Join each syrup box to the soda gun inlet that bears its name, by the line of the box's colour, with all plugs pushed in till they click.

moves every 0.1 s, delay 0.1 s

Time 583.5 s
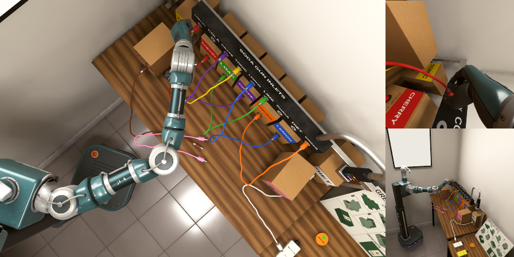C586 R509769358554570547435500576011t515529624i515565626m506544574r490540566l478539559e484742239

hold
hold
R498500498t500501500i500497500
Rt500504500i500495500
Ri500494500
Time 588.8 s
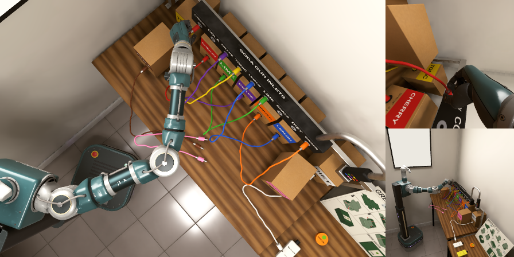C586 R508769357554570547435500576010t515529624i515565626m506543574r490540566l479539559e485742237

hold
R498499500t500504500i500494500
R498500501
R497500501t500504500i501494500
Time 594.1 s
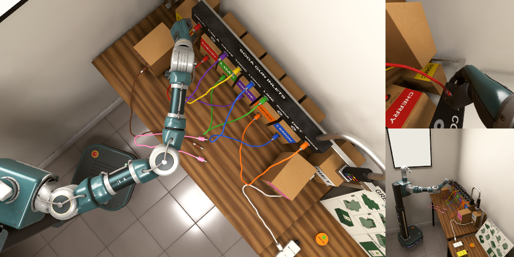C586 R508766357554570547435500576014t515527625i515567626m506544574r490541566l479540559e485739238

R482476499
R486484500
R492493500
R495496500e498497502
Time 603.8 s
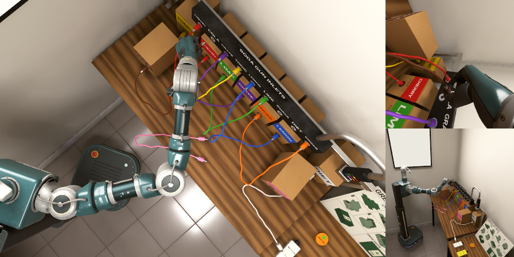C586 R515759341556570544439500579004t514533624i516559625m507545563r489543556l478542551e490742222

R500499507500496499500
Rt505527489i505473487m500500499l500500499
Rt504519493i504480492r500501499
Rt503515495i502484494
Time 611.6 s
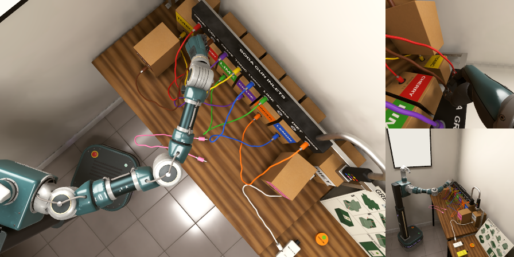C586 R522768345553570547434500575000t518536624i518556625m506545563r490543556l478542551e487746230

R509501503t498508498
Rt498506498i500492497
Rt498507498i500491497
Rt499511497i501488496
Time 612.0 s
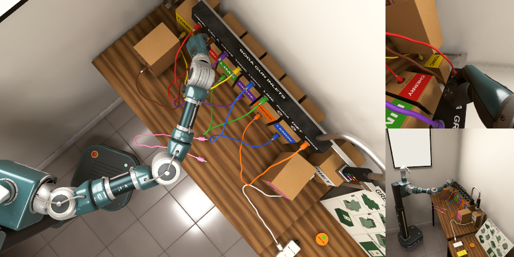C586 R523768345553570548433500575000t518535624i517556625m506545563r490543556l478542551e487746232

Rt499512496i502486495
hold
R505500502t499506498i500493497
R500500500t499499500i499500500
R497500499t500499500i499501500
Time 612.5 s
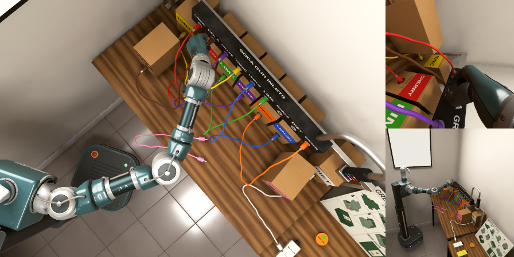C586 R523768345554570548434500575000t518535624i517556625m506545563r490543556l478542551e487746231

Rt500498500i500502500
R497494498t500498500i500502500
R495485497t500497500i500503500
R488476496t498491500i498511500m500498503r500499504l500499501
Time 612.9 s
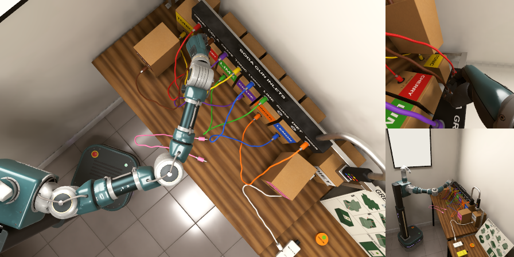C586 R523767345554570547434500575004t518533624i517559625m506545563r490543556l478542551e488746230

R479472495t498493501m500499504l501498505
R476474495i498507500m500499508r500498507l500499504
R479481496t498499500l500499503
R486489498t499500500m500501504r500500503l500500502
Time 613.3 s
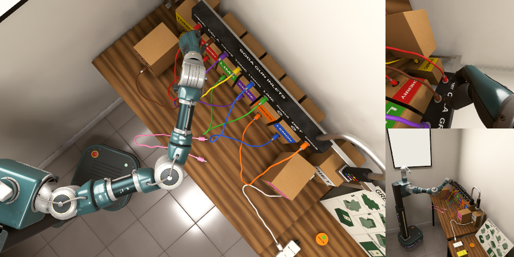C586 R515757344554569547434500575015t516526625i515569625m506543570r490541562l478540555e488742228

Rm500500502r500500502
R497498500m500500502r500500502l501500502
Rm500500502r500500502
Rm500500502r500500502l500500502
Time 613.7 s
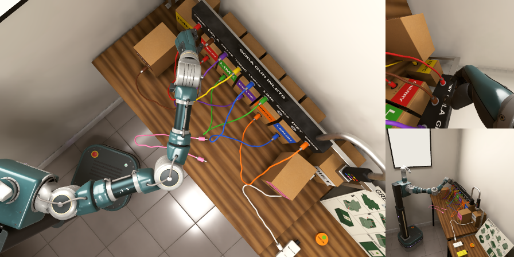C586 R513756344554569547434500575015t515526625i515569625m506543572r490541565l478540557e488742228

Rl500500502
hold
hold
R490495491500503500500
R481491482500506500500
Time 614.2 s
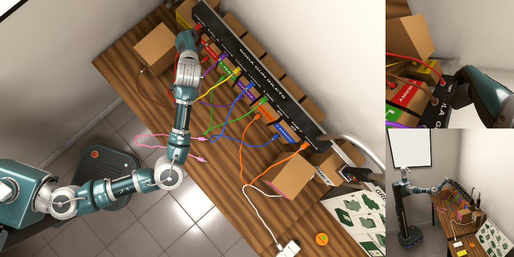C586 R513756344554569547434500576015t515526625i515569625m506543574r490541566l478539559e488742228

R470485472500509500500e506492474
R463483467500512500500e505489474
R457484466499514500500e504493477
R454487469499516500500e502495487
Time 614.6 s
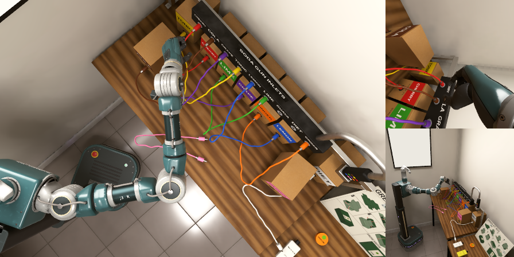C586 R499749331561569538448500585015t515526625i515569625m506543574r490541566l478539559e491739216

R451491473499517500500
R449495476500519500500
R448497479500519500500
R451499482499518500500
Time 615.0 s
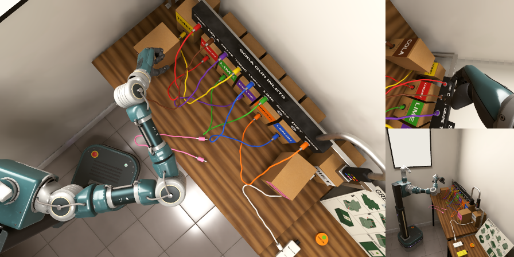C586 R480746320569569522470500595015t515526625i515569625m506543574r490541566l478539559e490736218

R461499487499514500500
R473500491499510500500
R486500495
R494500497500502501500
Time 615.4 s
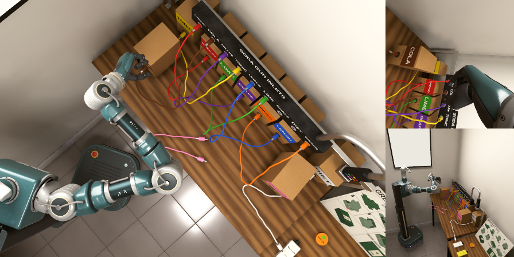C586 R469747316571569512484500599015t515526625i515569625m506543574r490541566l478539559e488734226

R498499499
R498499499500500500500
hold
B499498500
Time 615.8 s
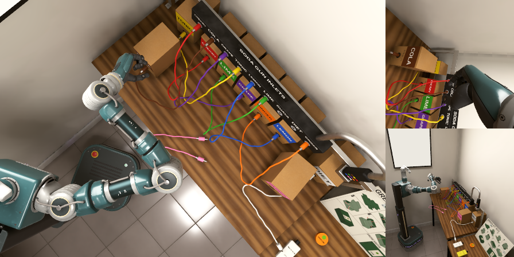C586 R468746316571569511485500599015t515526625i515569625m506543574r490541566l478539559e488734227

B496492500
B491484499
B486474499
B481466498
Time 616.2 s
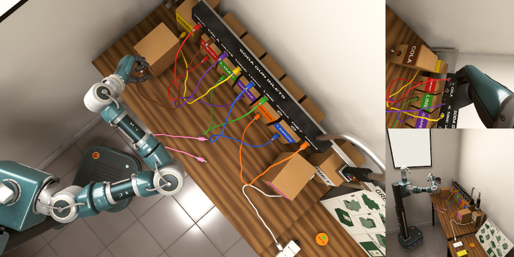C586 R471747313571569511485500599015t515526625i515569625m506543574r490541566l478539559e490734224

B477459498
B474455498
B472451498
B471449498
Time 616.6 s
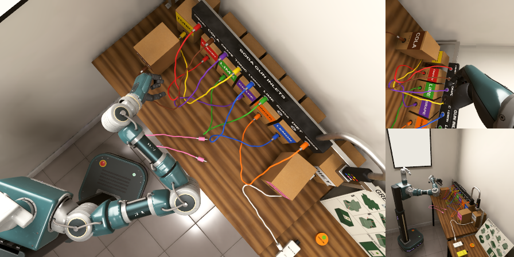C586 R485746297571569511485500599015t515526625i515569625m506543574r490541566l478539559e502734210

B471448497
B472449497
B474452498
B476456499
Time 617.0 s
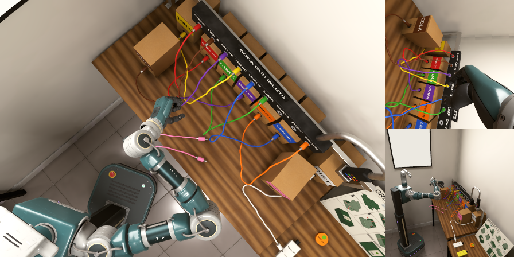C586 R503746276571569510486500599015t515526625i515569625m506543574r490541566l478539559e522734187

B479462499
B483469498
B487477498
B492486499
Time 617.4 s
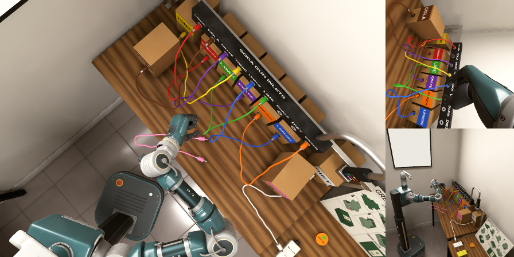C586 R513746265571569510486500599015t515526625i515569625m506543574r490541566l478539559e530734178

hold
hold
hold
hold
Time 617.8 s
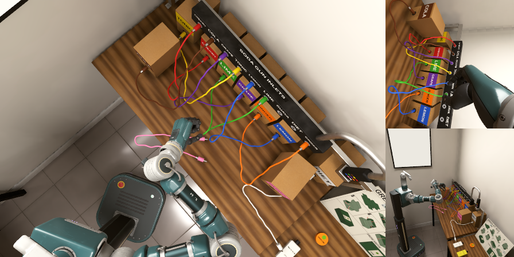C586 R514746264571569510486500599015t515526625i515569625m506543574r490541566l478539559e532734175

hold
hold
hold
hold
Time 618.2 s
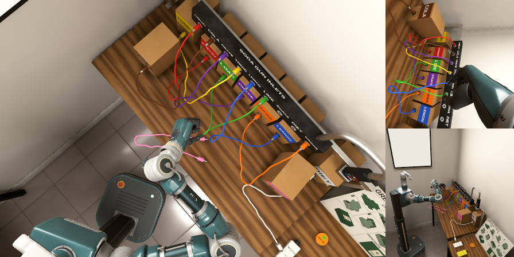C586 R514746263571569510486500599015t515526625i515569625m506543574r490541566l478539559e533734174

R497501499
R493511497500502500500
R488524495500504500500
R482540493500507500500
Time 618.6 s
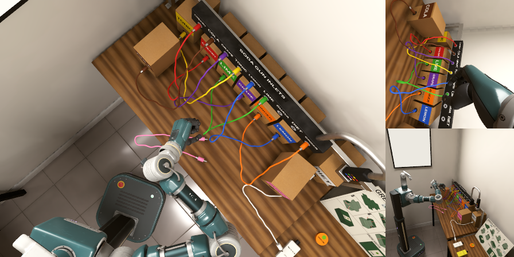C586 R513749263571569509488500599015t515526625i515569625m506543574r490541566l478539559e533734174

R478550492500508500500
R475555491500509500500
R476555491500509499500e494519519
R480556492501509499500
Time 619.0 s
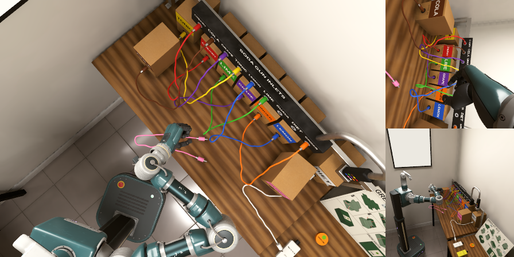C586 R505769259572570501499500600015t515526625i515569625m506543574r490541566l478539559e531741179

R487557494502508499500
R496559497504507499500
R506560499505506498500
R513558502507504497500e499526492
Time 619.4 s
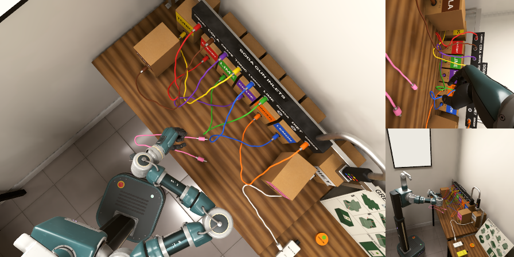C586 R501793258573569496510496599015t515526625i515569625m506543574r490541566l478539559e529752185

R518556504508503497500e499522490
R520554504509503497500e498522490
R519552504508503497500e497523493
R515540503506502498500
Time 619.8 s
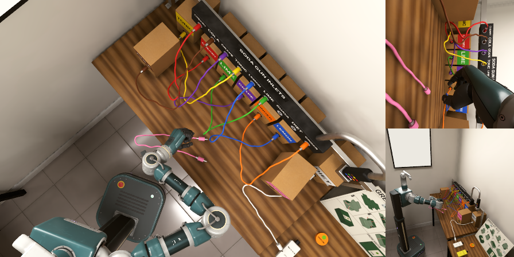C586 R509816259575566499515485598015t515526625i515569625m506543574r490541566l478539559e528762182

R510527503504501498500
R505513501
R501505500
R499499500501500500500
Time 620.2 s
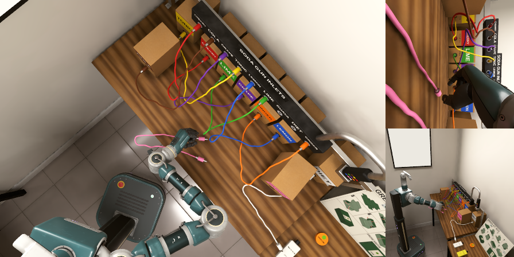C586 R513826260577564501516480597015t515526625i515569625m506543574r490541566l478539559e527768181

R499499499
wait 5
R499499500
hold
hold
R499500500
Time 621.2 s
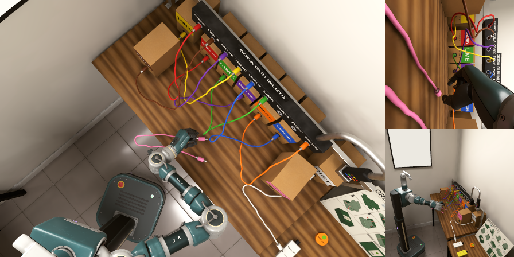C586 R513826260577564501516479597015t515526625i515569625m506543574r490541566l478539559e527768181

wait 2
R508507499497498501500
R516514498495496502500
R517519498495496502500
R509518499497497502500
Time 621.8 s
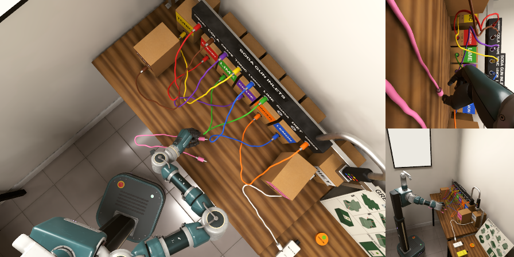C586 R516829260576565501513483598015t515526625i515569625m506543574r490541566l478539559e528767179

R503512499
R500505499
hold
Rt501499500
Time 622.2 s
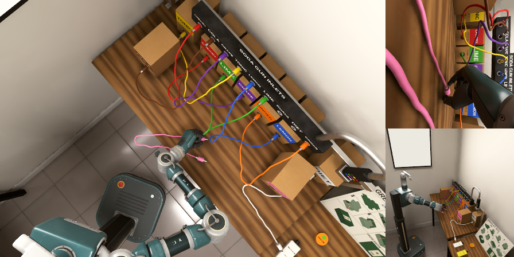C586 R519834260575566501511486598015t514526624i515569625m506543574r490541566l478539559e528768177

hold
hold
Rt502498500
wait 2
Rt502503501i500495500
Rt501503501
Rt501504500i500495500
R499500500t501506500i500495500
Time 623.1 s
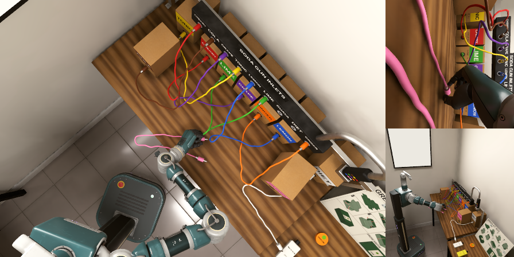C586 R519834260575566501511486598012t514527625i515565626m506543574r490541566l478539559e528768177

Ri500495500
Rt502505500i501494500
Rt502502499i501498499
Rt503515495i503486494m500500499r500500498l501500499
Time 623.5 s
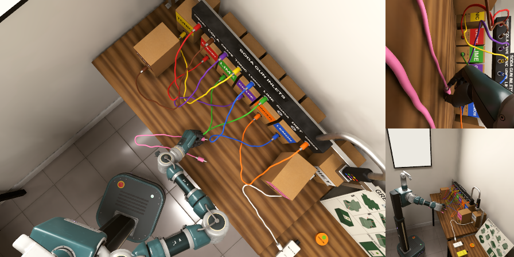C586 R519834260575566501511486598006t514531625i515561626m506543574r490541566l478539559e528768177

Rt504525490i504476489m500500497r500500497l501500497
Rt502518494i502483494
Rt503516495i501484494m500500497r500500497l501500497
Rm500500497r500500497
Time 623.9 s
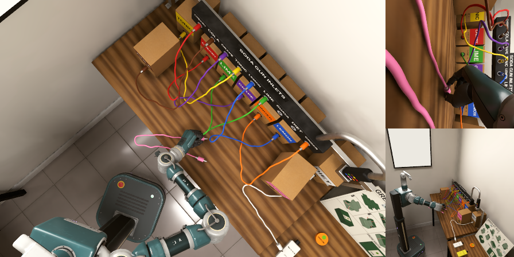C586 R519834260575566501511486598003t513533624i519560625m506543572r490541564l479540557e528768177

R496495496m500500497l500500498
R491488491499500500500m500500497r500500497l500500498e503493498
R486478482497502500500m500500497l500500498e505489496
R483470472495505501500e506487493
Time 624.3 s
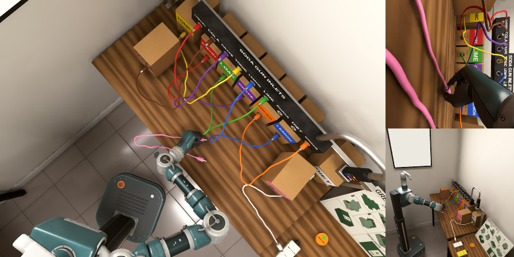C586 R518832258575567501511486598004t514533624i517560625m507544568r490540561l479540555e528767177

R483466466494507502500t504517494i502482493m500500497r500501497l500501498
R485467465493508503500t504521492i502479491m500500497
R488472470493507503500t505524490i504476489m500501498
R491479478494506502500t504528488i505473487m500501498r499501499l500501499
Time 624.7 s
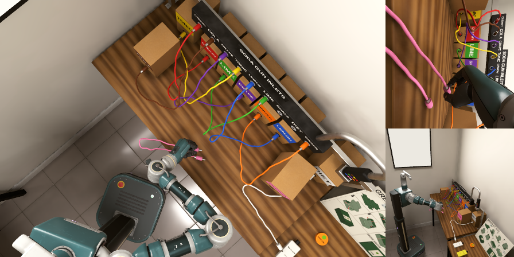C586 R511820246572568490519494598004t514533624i516560625m507544564r490541557l479540552e531762174

R494487486496504501500t505530487i506470485m500501499
R496494493t505533484i507467482r500501499
Rt504527489i505473487r500501499l500501499
Rt503519493i503480492m500501499
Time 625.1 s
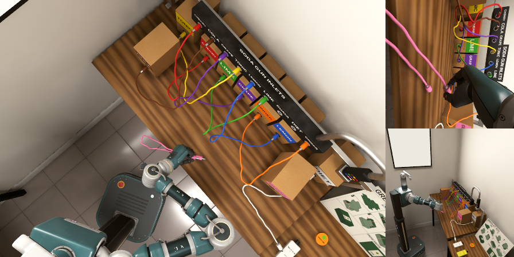C586 R509814239570569482525500597003t515534624i516560625m507545563r490542556l478542551e531761173

R499499500t503514495i503484494r500501499
hold
Rt502515495
hold
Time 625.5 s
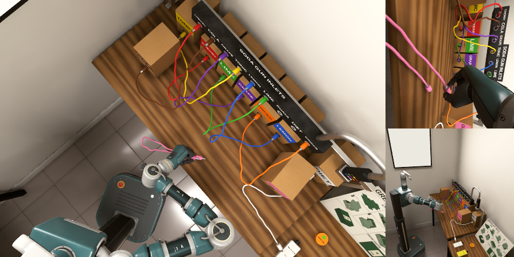C586 R509814239570569482525500597005t515533624i516560625m507546562r490543555l478542550e531761173

hold
hold
B500498500
B498493499
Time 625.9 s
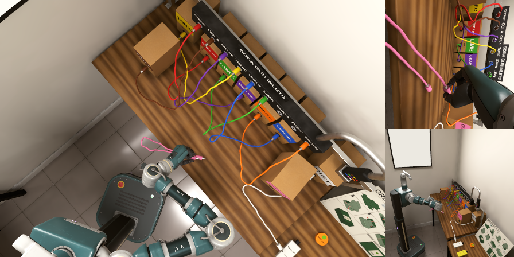C586 R509814239570569482525500597005t515533624i516560625m507546562r490543555l478542550e531761173

B496485497
B493476495
B491468494
B489461494
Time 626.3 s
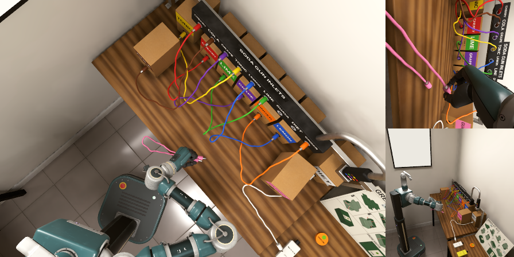C586 R513814236570569482525500597005t515533624i516560625m507546562r490543555l478542550e536761169

B487456493
B486452492
B485449491
B485447491
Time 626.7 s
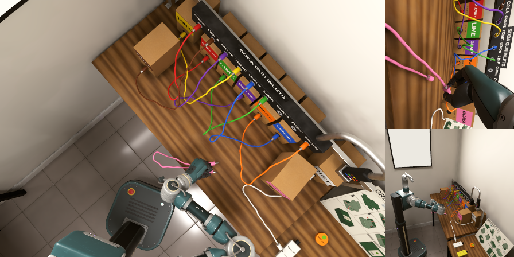C586 R530814223569569480527500596005t515533624i516560625m507546562r490543555l478542550e550761156

B484446490
B484446490
B485447491
B486450492
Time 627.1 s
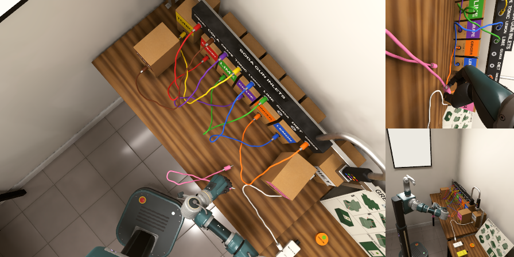C586 R552814204569569478530500595005t515533624i516560625m507546562r490543555l478542550e573761134

B487453492
B488458492
B490464494
B492472495
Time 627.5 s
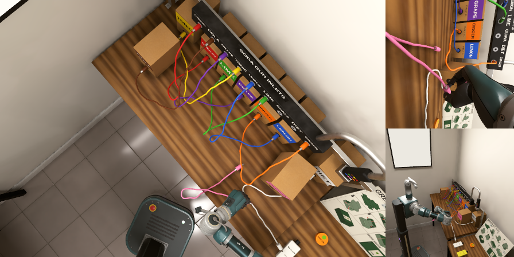C586 R567814191568569477532500595005t515533624i516560625m507546562r490543555l478542550e584761123

B494479497
B496486498
hold
hold
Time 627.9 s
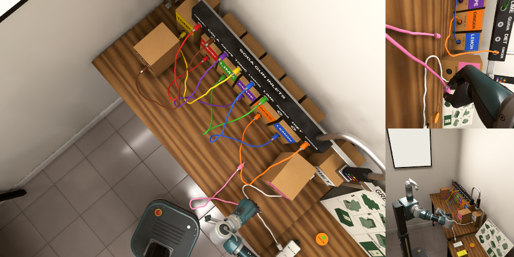C586 R575814183568569476533500594005t515533624i516560625m507546562r490543555l478542550e591761116

hold
hold
hold
hold
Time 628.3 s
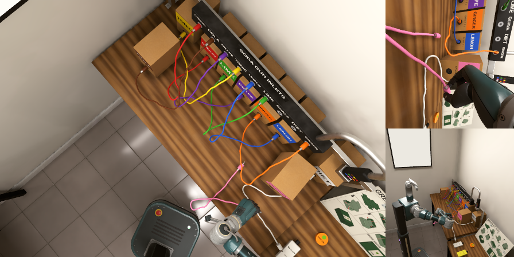C586 R575814183568569476533500594005t515533624i516560625m507546562r490543555l478542550e592761115

R499499499500495500500
R499499500500490500500
R500498499500485500500
R500498499500481500500
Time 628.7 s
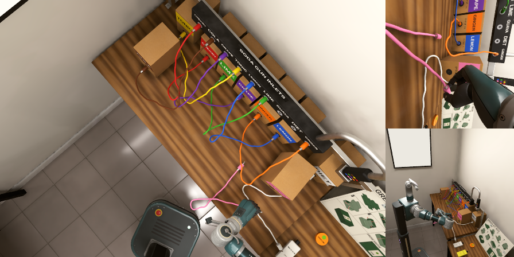C586 R575814183570569480527500596005t515533624i516560625m507546562r490543555l478542550e592760112

R500498499501479500500t501517494i502482493m500499501
R501498499501479500500
R501498499500479501500t502521493i504479492
R502498500500479501500t502517494i503482493
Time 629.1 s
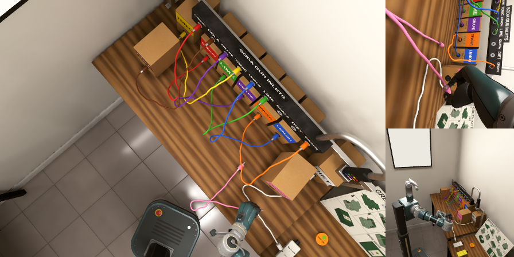C586 R576813184572569500500500600004t514533624i516560625m507545563r490543555l478542550e594756100

R503499502500479500500t503521493i504479491
R504500504501478500500t503524491i504475489
R505501507501478500500t504527489i505472487
R507502509500479501500t504530487i505469484
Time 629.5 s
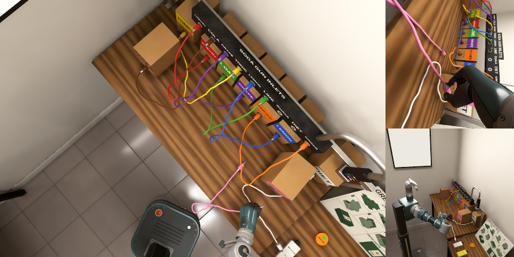C586 R578813185569569521471500596004t514533624i517559625m507545563r490543555l478542550e593751087

R507503511500479501500t505529488i506471486
R508503512500479501500t505531487i506470485
R507503511500479500500t505529488i506471486
R507502510500480500500t505530487i506470485
